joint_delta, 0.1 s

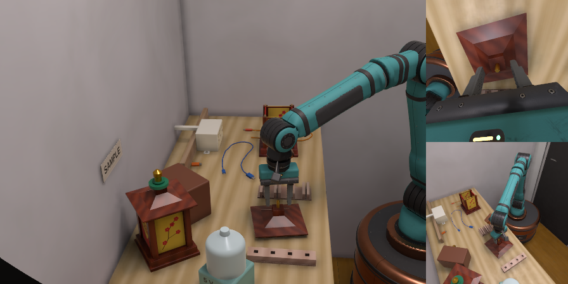R joints -22 11 95 0 74 116, 705 261 883, -1 0 -100, 100 -8 -1, 54. Camera 984 1448 1723, -7 -88 -46, -99 10 -5

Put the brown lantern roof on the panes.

R500504520500476500500
